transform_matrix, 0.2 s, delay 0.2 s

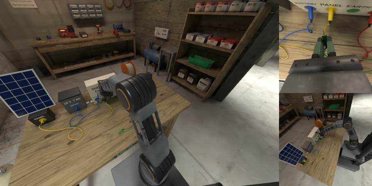R 572 64 95, 40 10 -91, 24 -97 0, 12. Base. Camera 10 121 601, 63 -41 -66, -55 -84 0
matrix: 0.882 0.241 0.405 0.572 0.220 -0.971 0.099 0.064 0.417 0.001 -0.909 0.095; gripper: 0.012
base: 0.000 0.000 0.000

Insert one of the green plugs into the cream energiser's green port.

matrix: 0.908 0.011 0.419 0.599 0.007 -1.000 0.009 0.063 0.419 -0.005 -0.908 0.100; gripper: 0.000
